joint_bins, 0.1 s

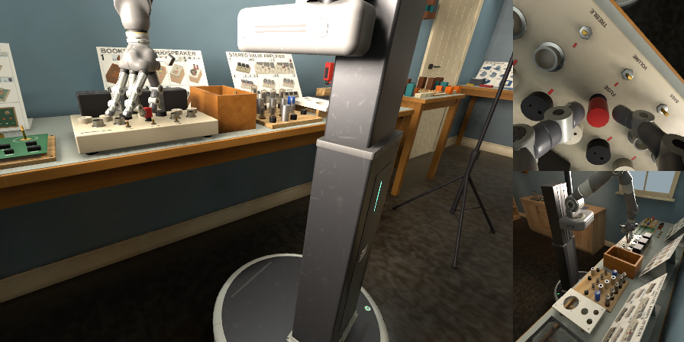R joints 3 46 33 116 -57 37 -61, 491 201 921, 0 0 -100, -42 91 0, 30, tips 0 -28 176, 30 124 157, 0 26 178, -30 117 163. Torso joints 885. Base. Camera -289 625 1086, 57 -71 -41, -77 -64 4

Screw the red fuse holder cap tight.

130 129 130 128 125 129 125 33 128 128 128 128 128 128 128 127 128 128 128 128 128 128 128 128
